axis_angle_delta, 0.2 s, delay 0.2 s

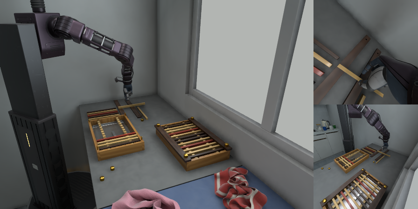R 434 -244 66, -27 -36 -89, 62 64 -45, 6, tips 13 27 104, 18 55 105, 5 36 54, -8 33 50, -17 32 46. Base. Camera -718 -1121 614, 81 45 -38, 48 -87 -1

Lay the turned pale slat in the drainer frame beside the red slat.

position: 0.2 -0.3 1.3; rotation: 0.78 -0.57 0.27 3.2; gripper: 1.3; thumb: 0.0 -0.6 0.0; index: -0.3 0.2 0.0; middle: 0.0 0.0 0.8; ring: -0.1 0.1 0.5; little: 0.0 0.1 0.4
base: 0.0 0.0 0.0
